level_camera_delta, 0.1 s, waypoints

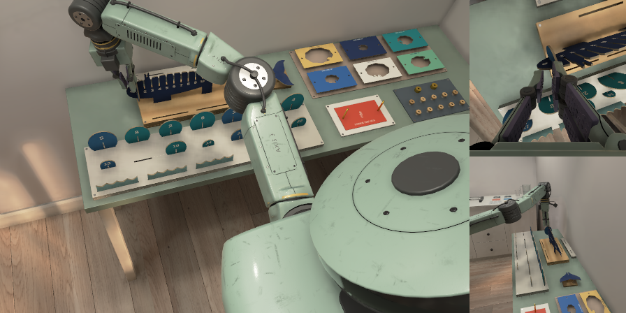R -195 853 735, 18 98 6, 98 -18 2, 12. Base. Camera 971, 8 85 52, 100 -9 0

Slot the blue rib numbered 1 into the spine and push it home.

R510460500500499501501 B500500500
